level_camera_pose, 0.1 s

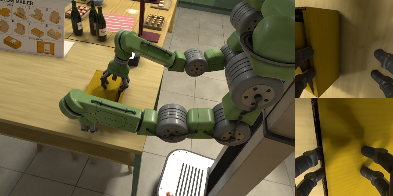R -101 656 732, -23 97 3, -97 -23 12, 53, tips 19 -35 147, 18 34 146, -18 34 146, -18 -36 147. L -165 699 580, 6 85 52, -12 52 -84, 90, tips 18 53 147, 18 -53 147, -18 -53 146, -18 53 147. Base. Camera 1538, 6 70 71, 100 -9 0
R475664433477597503403477512053t500500500i500500500m500500500r500500500 L459675395506585552488552416090t500500500i500500500m500500500r500500500 B500500500

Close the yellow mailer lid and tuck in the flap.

R474665433493600501401493512039t500505499i500499500m500499500r500506499 L459677395507587550488550414075i500513502m500511501
